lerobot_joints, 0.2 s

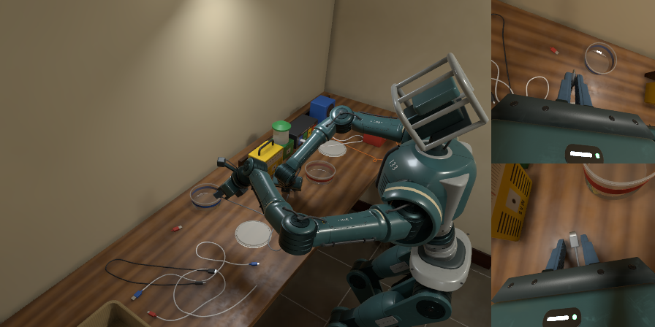R joints 92 1 -120 72 -98 96 151, 502 -101 16, 12 -61 -78, -98 -19 0, 30. L joints 98 47 -97 94 -117 60 53, 633 232 178, 67 -3 -74, -5 -100 0, 9. Torso joints 338. Base. Camera 40 1164 1087, 38 -72 -58, -88 -47 0
{"right_j1.pos": 92.1, "right_j2.pos": 0.7, "right_j3.pos": -119.9, "right_j4.pos": 72.5, "right_j5.pos": -97.5, "right_j6.pos": 95.6, "right_j7.pos": 151.0, "right_grip.pos": 27, "left_j1.pos": 97.7, "left_j2.pos": 47.2, "left_j3.pos": -97.1, "left_j4.pos": 94.3, "left_j5.pos": -117.3, "left_j6.pos": 59.7, "left_j7.pos": 53.0, "left_grip.pos": 8, "t1.pos": 338.1, "forward.pos": 0.0, "left.pos": 0.0, "turn_left.pos": 0.0}

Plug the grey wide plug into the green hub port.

{"right_j1.pos": 92.1, "right_j2.pos": 0.7, "right_j3.pos": -119.8, "right_j4.pos": 72.3, "right_j5.pos": -97.1, "right_j6.pos": 95.9, "right_j7.pos": 150.7, "right_grip.pos": 0, "left_j1.pos": 97.7, "left_j2.pos": 47.1, "left_j3.pos": -97.0, "left_j4.pos": 94.2, "left_j5.pos": -117.3, "left_j6.pos": 59.7, "left_j7.pos": 52.9, "left_grip.pos": 0, "t1.pos": 338.1, "forward.pos": -0.1, "left.pos": 0.1, "turn_left.pos": 0.0}
